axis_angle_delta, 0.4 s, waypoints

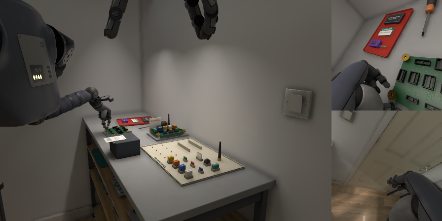R 399 -270 454, 0 0 -100, 100 0 0, 96, tips 15 -12 123, 21 106 124, 4 106 125, -13 107 122, -28 104 102. L 125 709 54, 1 -1 -100, -32 -95 0, 15, tips 15 -25 124, 16 -69 126, 6 -43 74, -9 -40 66, -21 -39 59. Base. Camera 390 -574 414, 6 97 -21, 100 -6 0

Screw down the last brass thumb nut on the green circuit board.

right position: 0.0 0.0 0.0
left position: 0.0 0.0 -0.1; rotation: -0.01 0.01 1.00 49.9; gripper: 1.5; thumb: 0.0 0.1 0.0; index: 0.0 0.0 0.0; middle: 0.0 0.0 -0.1; ring: 0.0 0.0 0.0; little: 0.1 0.0 0.0
base: 0.0 0.0 0.0
